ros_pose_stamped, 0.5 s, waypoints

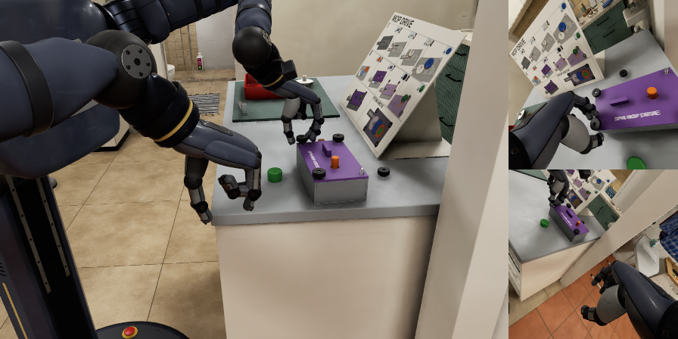R 452 -106 1006, 0 0 -100, 69 72 0, 27, tips 15 17 124, 15 75 125, 6 43 74, -10 41 66, -21 39 59. L 448 279 952, -1 0 -100, -66 -75 1, 32, tips 15 -23 124, 24 -71 126, 6 -71 125, -10 -40 61, -22 -39 56. Base. Camera 655 -510 1286, -34 83 -45, 93 35 -4
right_pose: {position: {x: 0.4524, y: -0.1063, z: 1.0062}, orientation: {x: 0.373, y: 0.928, z: 0.000, w: 0.001}}
right_gripper: {position: 0.0268}
right_thumb: {thumb_x: 0.0153, thumb_y: 0.0175, thumb_z: 0.1244}
right_index: {index_x: 0.0152, index_y: 0.0754, index_z: 0.1252}
right_middle: {middle_x: 0.0065, middle_y: 0.0431, middle_z: 0.0737}
right_ring: {ring_x: -0.0098, ring_y: 0.0406, ring_z: 0.0656}
right_little: {little_x: -0.0215, little_y: 0.0393, little_z: 0.0594}
left_pose: {position: {x: 0.4477, y: 0.2794, z: 0.9525}, orientation: {x: 0.935, y: -0.355, z: -0.005, w: 0.004}}
left_gripper: {position: 0.0322}
left_thumb: {thumb_x: 0.0147, thumb_y: -0.0235, thumb_z: 0.1243}
left_index: {index_x: 0.0235, index_y: -0.0709, index_z: 0.1257}
left_middle: {middle_x: 0.0063, middle_y: -0.0705, middle_z: 0.1252}
left_ring: {ring_x: -0.0097, ring_y: -0.0400, ring_z: 0.0611}
left_little: {little_x: -0.0215, little_y: -0.0392, little_z: 0.0562}
base: {forward: 0.0000, left: 0.0000, turn_left: 0.000}

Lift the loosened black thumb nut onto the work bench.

right_pose: {position: {x: 0.4523, y: -0.1067, z: 1.0063}, orientation: {x: 0.373, y: 0.928, z: 0.000, w: 0.001}}
right_gripper: {position: 0.0266}
right_thumb: {thumb_x: 0.0152, thumb_y: 0.0176, thumb_z: 0.1244}
right_index: {index_x: 0.0152, index_y: 0.0752, index_z: 0.1252}
right_middle: {middle_x: 0.0065, middle_y: 0.0434, middle_z: 0.0735}
right_little: {little_x: -0.0211, little_y: 0.0385, little_z: 0.0589}
left_pose: {position: {x: 0.4469, y: 0.2807, z: 0.9523}, orientation: {x: 0.656, y: -0.755, z: -0.002, w: 0.001}}
left_gripper: {position: 0.0328}
left_thumb: {thumb_x: 0.0148, thumb_y: -0.0228, thumb_z: 0.1244}
left_index: {index_x: 0.0241, index_y: -0.0714, index_z: 0.1257}
left_middle: {middle_x: 0.0063, middle_y: -0.0706, middle_z: 0.1252}
left_ring: {ring_x: -0.0097, ring_y: -0.0397, ring_z: 0.0660}
left_little: {little_x: -0.0208, little_y: -0.0386, little_z: 0.0591}
base: {forward: 0.0000, left: -0.0001, turn_left: 0.000}
